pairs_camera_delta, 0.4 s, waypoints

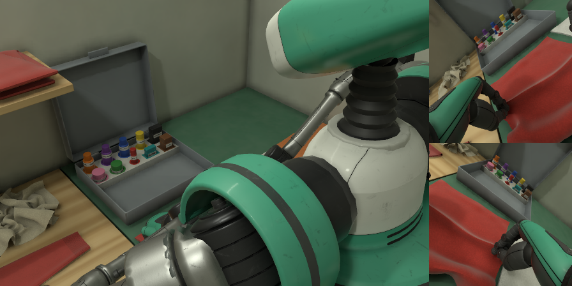R 48 164 1098, -7 83 55, -69 -44 58, 0, tips 14 49 119, 24 44 123, 4 50 121, -10 43 56, -22 42 51. L -101 242 984, 1 79 61, 64 47 -62, 0, tips 15 -39 122, 23 -44 123, 8 -53 124, -10 -43 56, -22 -42 51. Base. Camera 789, 0 -83 -56

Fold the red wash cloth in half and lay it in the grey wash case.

R: position x=+0 y=-3 z=-2 thumb thumb_x=+5 thumb_y=+17 thumb_z=-10 index index_x=-5 index_y=-9 index_z=-5 middle middle_x=+0 middle_y=-7 middle_z=-4 ring ring_x=-1 ring_y=-1 ring_z=+0 little little_x=+0 little_y=+0 little_z=+0 | L: position x=+0 y=-3 z=-2 grip=+1 thumb thumb_x=+4 thumb_y=-27 thumb_z=-13 index index_x=-5 index_y=+12 index_z=-7 middle middle_x=-4 middle_y=+15 middle_z=-8 ring ring_x=-1 ring_y=+0 ring_z=+0 little little_x=+0 little_y=+0 little_z=+0
